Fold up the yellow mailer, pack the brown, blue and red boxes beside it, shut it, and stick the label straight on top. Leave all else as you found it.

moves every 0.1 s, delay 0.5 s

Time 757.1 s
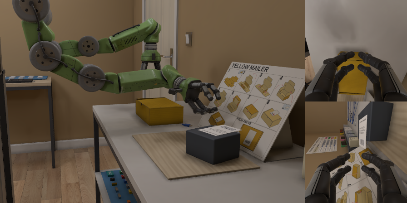C510 R552548514555527421485596522026t518479647i518521647m482521647r482479647e444528538 L500543641499600500596501529008t518512646i518488647m482488647r482512646e426501627

R508522487e511494498
R510528483
R512524483
R511518483
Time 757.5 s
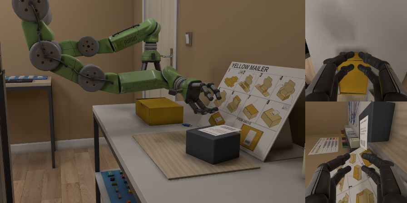C510 R551548514555526421485597521026t518479647i518521647m482521647r482479647e444527538 L499543641500600500596500529008t518512646i518488647m482488647r482512646e426501627

R511512483 L499499500
R509506485
R508503487
R507502488
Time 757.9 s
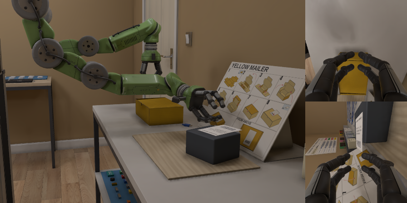C510 R555556509555526420485597521026t518479647i518521647m482521647r482479647e449526537 L499543641500600500596500529008t518512646i518488647m482488647r482512646e426501627

R506501489
R503500493
hold
hold
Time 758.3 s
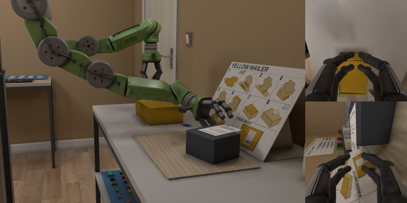C510 R560561503555526420485597521026t518479647i518521647m482521647r482479647e453524535 L499543641500600500596500529008t518512646i518488647m482488647r482512646e426501627

hold
hold
hold
hold
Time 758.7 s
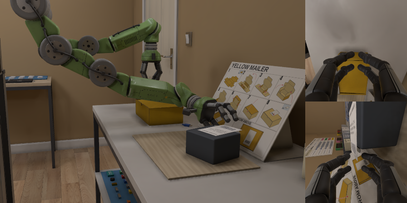C510 R562562499555526421485597521026t518479647i518521647m482521647r482479647e455523534 L499543641500600500596500529008t518512646i518488647m482488647r482512646e426501627

R498498500
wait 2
R499499500
Rt500503500i500497500m500497500r500503500
Rt500505500i500495500m500494500r500506500
Rt500505500i500495500
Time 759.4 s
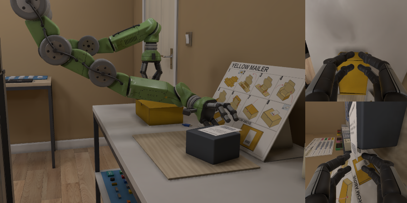C510 R562562499555526421485597521026t518479647i518521647m482521647r482479647e455523534 L499543641500600500596500529008t518512646i518488647m482488647r482512646e426501627

Rt500505500i500495500m500494500r500506500
Rt500505500i500495500m500494500r500506500
Rt500505500i500495500m500494500r500506500
Rt500505500i500494500m500494500r500506500
Rt500505500i500494500m500494500r500506500
Rt500505500i500494500m500494500r500506500
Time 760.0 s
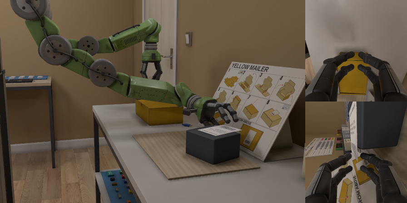C510 R562562499555526421485597521017t518484647i518517647m482516647r482484647e455523534 L499543641500600500596500529008t518512646i518488647m482488647r482512646e426501627

Rt500505500i500494500
Rt500504498i500494497m500493497r500507497
Rt500516491i500477486m500475485r500525485
Rt500527482i500462471m500461470r500539470
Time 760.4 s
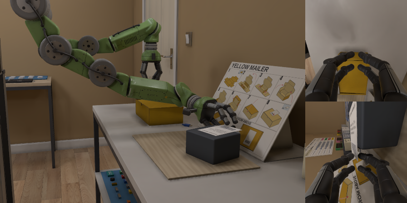C510 R562562499555526421485597521005t518490647i518511647m482510647r482491647e455523534 L499543641500600500596500529008t518512646i518488647m482488647r482512646e426501627

Rt500532476i500457463m500456461r500545461
Rt500531477i500458465r500544462
R498499501
R498496501m500457463
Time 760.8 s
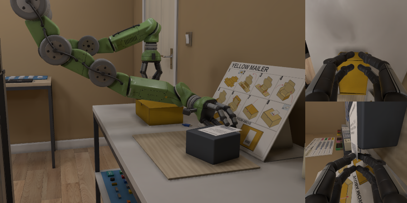C510 R562562499555526421485597521000t518493647i518506647m482506647r482494647e455523534 L499543641500600500596500529008t518512646i518488647m482488647r482512646e426501627

R498492501t500530478
R498487501
R498483501
R498480501
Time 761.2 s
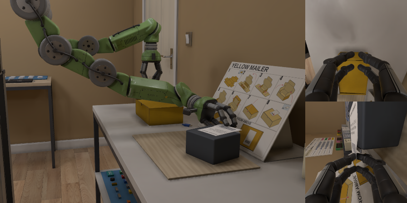C510 R563562499555526421485597521000t518495645i518505645m482504645r482495646e455523534 L499543641500600500596500529008t518512646i518488647m482488647r482512646e426501627

R499478501
R499476500
R499475500
R501476502497496498500
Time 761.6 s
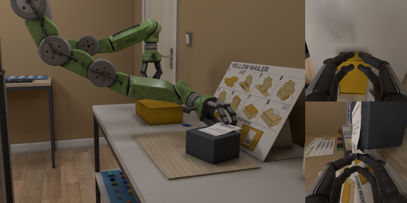C510 R562559499555526421485597521000t518495645i518505645m482504645r482495646e454523534 L499543640500600500596500529008t518512646i518488647m482488647r482512646e426501627

R504477505494491496500
R505478507493487494500
R505475509493485493500
R504473513493484492500
